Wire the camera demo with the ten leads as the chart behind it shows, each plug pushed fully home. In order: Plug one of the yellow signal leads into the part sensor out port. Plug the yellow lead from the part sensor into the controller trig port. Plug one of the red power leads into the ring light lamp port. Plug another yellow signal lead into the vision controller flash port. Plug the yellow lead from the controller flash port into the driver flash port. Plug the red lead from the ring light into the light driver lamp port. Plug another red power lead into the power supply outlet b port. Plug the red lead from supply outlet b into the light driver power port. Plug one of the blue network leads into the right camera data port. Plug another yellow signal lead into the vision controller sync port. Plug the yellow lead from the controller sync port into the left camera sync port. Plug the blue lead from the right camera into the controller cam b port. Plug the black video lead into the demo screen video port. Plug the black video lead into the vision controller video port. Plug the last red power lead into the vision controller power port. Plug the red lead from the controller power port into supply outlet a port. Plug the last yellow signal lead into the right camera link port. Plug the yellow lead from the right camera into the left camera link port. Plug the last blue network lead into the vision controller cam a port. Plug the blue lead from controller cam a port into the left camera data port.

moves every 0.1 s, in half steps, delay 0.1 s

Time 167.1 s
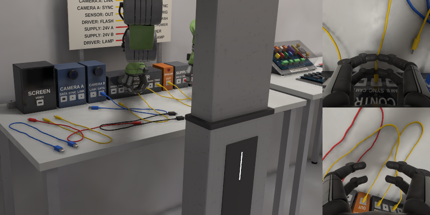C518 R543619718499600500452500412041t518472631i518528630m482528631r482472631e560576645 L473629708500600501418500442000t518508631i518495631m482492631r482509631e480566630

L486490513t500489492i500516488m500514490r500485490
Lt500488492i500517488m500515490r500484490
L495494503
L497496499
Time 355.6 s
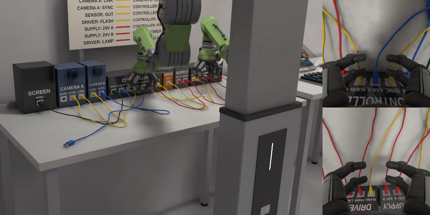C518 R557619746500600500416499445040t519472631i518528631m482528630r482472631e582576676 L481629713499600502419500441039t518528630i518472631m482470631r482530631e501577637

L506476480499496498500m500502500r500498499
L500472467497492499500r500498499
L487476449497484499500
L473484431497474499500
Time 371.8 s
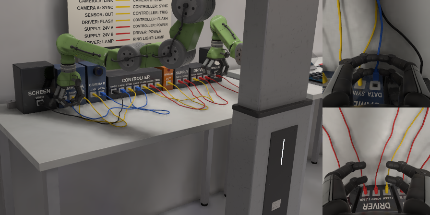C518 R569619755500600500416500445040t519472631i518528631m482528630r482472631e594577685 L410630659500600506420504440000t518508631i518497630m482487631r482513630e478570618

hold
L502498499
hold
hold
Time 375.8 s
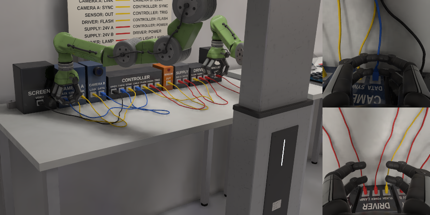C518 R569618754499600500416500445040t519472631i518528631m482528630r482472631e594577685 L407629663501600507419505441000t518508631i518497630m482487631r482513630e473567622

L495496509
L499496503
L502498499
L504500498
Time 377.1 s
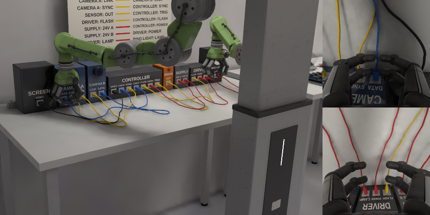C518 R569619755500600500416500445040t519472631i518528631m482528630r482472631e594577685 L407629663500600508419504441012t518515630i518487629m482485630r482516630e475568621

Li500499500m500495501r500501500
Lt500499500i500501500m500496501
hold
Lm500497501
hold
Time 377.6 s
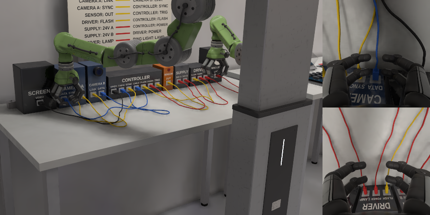C518 R569619755500600500416500445040t519472631i518528631m482528630r482472631e594577685 L407629663500600508419504441021t519519630i518481630m482480630r482519630e475568621

Lm500499501
L503500497m500500501
L506500495m500500501
L507500492m500501501
L507500490500502500500
L506500493m500501501
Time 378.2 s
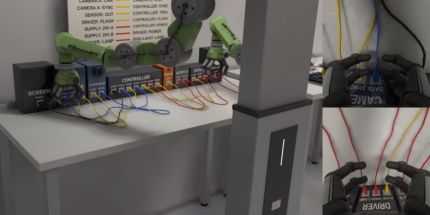C518 R569619755500600500416500445040t519472631i518528631m482528630r482472631e594577685 L407630662500600507419504441021t519519630i518482630m482480631r482519630e475569620

L505498496
L503498497
Lm500501499
hold
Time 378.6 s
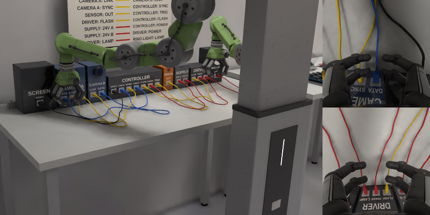C518 R569619755500600500416500445040t519472631i518528631m482528630r482472631e594577685 L408630661500600507419505442021t519519630i518482630m482481631r482519630e476569620

Lm500501499
Lt500498500i500502500m500503499r500498500
Lt500495500i500505500m500505500r500495500
hold
L504498498501500502500t500496500i500505500m500505500r500495500
L504498498502500504500t500497500i500505500m500505500r500495500
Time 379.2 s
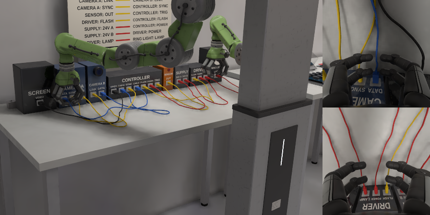C518 R569619755500600500416500445040t519472631i518528631m482528630r482472631e594577685 L408630661500600507419504442012t519514630i518486630m482486631r482515630e476569620

Lt500497500i500505500m500505500r500495500
L502500499501500502500t500497500i500505500m500505500r500495500
L502500499501500502500t500497500i500505500m500505500r500495500
Lt500496500i500505500m500500499r500501500
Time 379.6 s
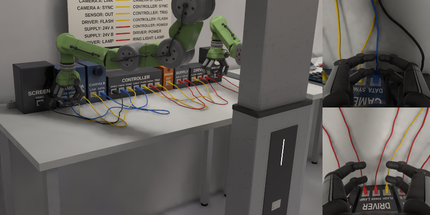C518 R569619755500600500416500445040t519472631i518528631m482528630r482472631e594577685 L408630661498600508419503442003t519510630i518491630m482491631r482510631e477570619

Lt500496500i500505500m500500499
Lt500496500i500505500r500501499
Lt500496500i500506500
Lt500495499
L500498500t500494499i500505498
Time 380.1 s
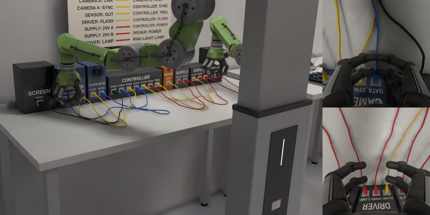C518 R569619755500600500416500445040t519472631i518528631m482528630r482472631e594577685 L408630661498600508419503442000t519507632i518495633m482490631r482511631e477570619

Lt500497497i500505496m500503499r500497499
L497496503i500506495m500503498r500497498
L496494506i500507495m500504498r500496498
L495494509i500506496
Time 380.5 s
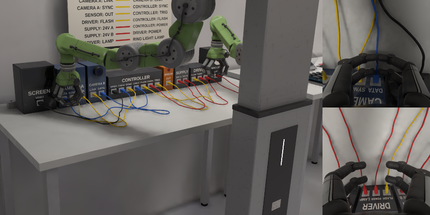C518 R569619755500600500416500445040t519472631i518528631m482528630r482472631e594577685 L408630661498600508419503442000t519507632i518495632m482491630r482510630e477570619

L493492510
L492492510t500497498i500505497
hold
L497496503t500498498r500497499
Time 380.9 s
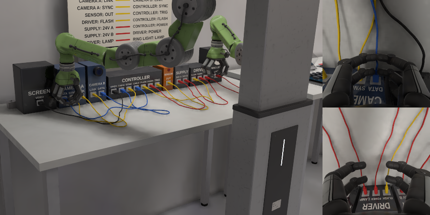C518 R569619755500600500416500445040t519472631i518528631m482528630r482472631e594577685 L407630662498600508419504442000t519507631i518495632m482491630r482510630e476569620

L502496499i500504497
L505498496
L504500494t500498498
L504498494t500496497i500507496m500506497r500494497
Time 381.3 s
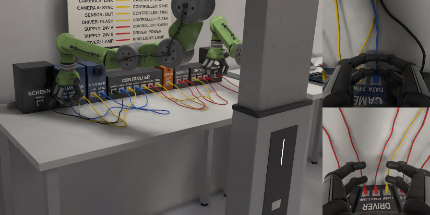C518 R569619755500600500416500445040t519472631i518528631m482528630r482472631e594577685 L408630662498600508419503442000t519508631i518496631m482491630r482510630e477570619

Lt500492495i500513492m500511494r500489494
Lt500489493i500517488m500515490r500485491
Lt500489493m500515491
Li500516489m500514491
Lt500496496i500507493m500506495r500494495
Lt500510500i500489499m500491500r500508500
Lt500519501i500477500m500481501r500518501
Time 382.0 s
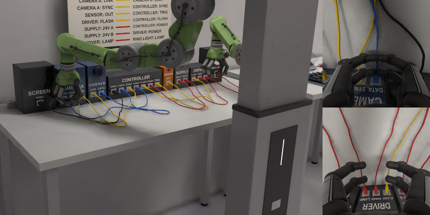C518 R569619755500600500416500445040t519472631i518528631m482528630r482472631e594577685 L408630662498600508419503442000t519507630i518496631m482492630r482509630e477570619

Lt500520502i500477501m500480501r500519501
Lr500513501
Lm500494500
hold
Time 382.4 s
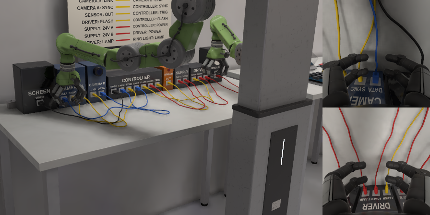C518 R569619755500600500416500445040t519472631i518528631m482528630r482472631e594577685 L408630661498600508419503442037t519527631i518474630m482474630r482527631e477570619

Lt500500499
Lt500499499
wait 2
Lm500498501
L504498498
L505496496
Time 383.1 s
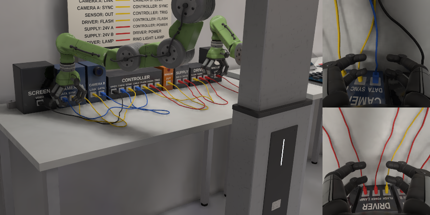C518 R569619755500600500416500445040t519472631i518528631m482528630r482472631e594577685 L408630661498600509419503442040t519528630i518472630m482472630r482528631e477570619

L507492492
L508484490498500501500
L511474486495500498500m500501500
L515468480490500498500
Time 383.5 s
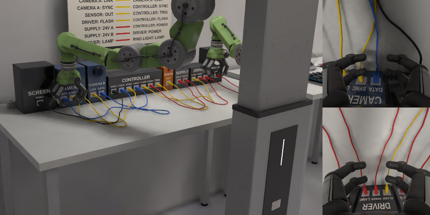C518 R569619755500600500416500445040t519472631i518528631m482528630r482472631e594577685 L409628660498600508419503442040t519528630i518472630m482471631r482528631e478570618

L523462468488500497500
L532462459489500496500
L535462451
L538462448
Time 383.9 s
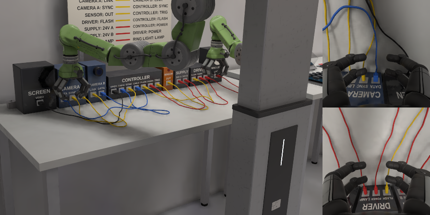C518 R569619755500600500416500445040t519472631i518528631m482528630r482472631e594577685 L413621654499600501419500442040t519528630i518472630m482472631r482528631e481568616

L539462447
L539464445
L536466448
L533468452
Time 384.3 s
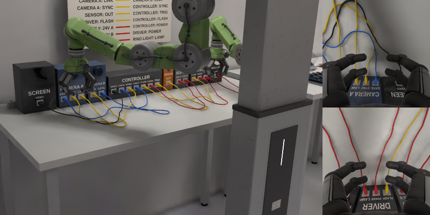C518 R569619755500600500416500445040t519472631i518528631m482528630r482472631e594577685 L421613642499600501419500442040t519528630i518472630m482472631r482528631e490567609

L525476464
L518484476
L509490487
hold
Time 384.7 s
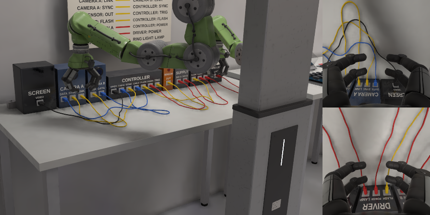C518 R569619755500600500416500445040t519472631i518528631m482528630r482472631e594577685 L427607635500600501419500442040t519528630i518472630m482472631r482528631e496565605

hold
hold
hold
R507492490
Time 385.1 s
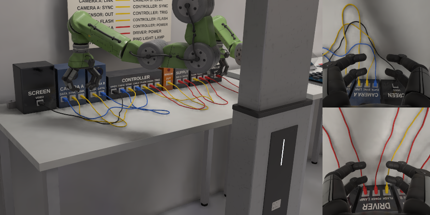C518 R569619755500600500416500445040t519472631i518528631m482528630r482472631e594577685 L427607634500600500419500442040t519528630i518472630m482472631r482528631e496565605

R515484480
R524474467
R531466457
R534462454
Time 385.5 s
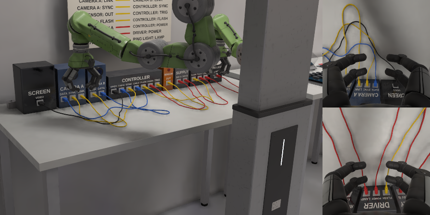C518 R572616751500600500416500445040t519472631i518528631m482528630r482472631e596576681 L427607634500600500419500442040t519528630i518472630m482472631r482528631e496565605

R532464455
R524472465
R517482479
R508492490
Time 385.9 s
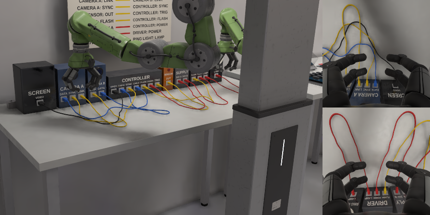C518 R578608742499600501416500445040t519472631i518528631m482528630r482472631e599572673 L427607634500600500419500442040t519528630i518472630m482472631r482528631e496565605

R505498496
hold
hold
hold
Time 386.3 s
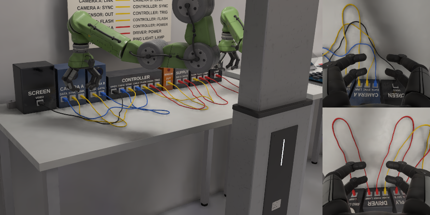C518 R579607741500600500416500445040t519472631i518528631m482528630r482472631e600571672 L427607634500600500419500442040t519528630i518472630m482472631r482528631e496565605

hold
hold
hold
hold
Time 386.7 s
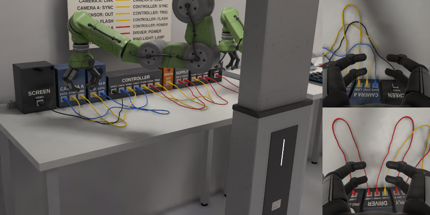C518 R579607741500600500416500445040t519472631i518528631m482528630r482472631e600571672 L427607634500600500419500442040t519528630i518472630m482472631r482528631e496565605

hold
hold
hold
hold
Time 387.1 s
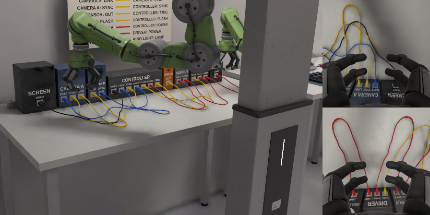C518 R579607741500600500416500445040t519472631i518528631m482528630r482472631e600571672 L427607634500600500419500442040t519528630i518472630m482472631r482528631e496565605

done
